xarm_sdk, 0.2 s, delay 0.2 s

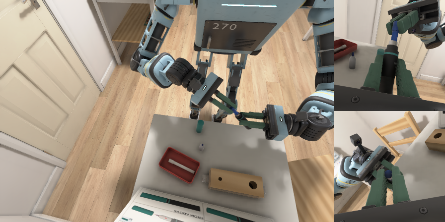R 471 -17 158, 41 87 -26, 77 -49 -42, 10. L 475 37 109, -1 -100 -3, -100 1 0, 22. Base. Camera 788 -142 614, -51 -15 -85, -18 98 -6
right.set_servo_cartesian([471.3, -17.1, 157.7, -121.4, -60.5, 2.6])
right.set_gripper_position(80)
left.set_servo_cartesian([474.8, 36.8, 108.8, -171.4, -88.1, -99.0])
left.set_gripper_position(167)
base.move(0.0, 0.0, 0.0)

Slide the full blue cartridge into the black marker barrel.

right.set_servo_cartesian([471.1, -5.9, 144.8, -122.4, -60.4, 3.4])
right.set_gripper_position(250)
left.set_servo_cartesian([474.6, 36.4, 108.8, -171.2, -88.1, -99.2])
left.set_gripper_position(0)
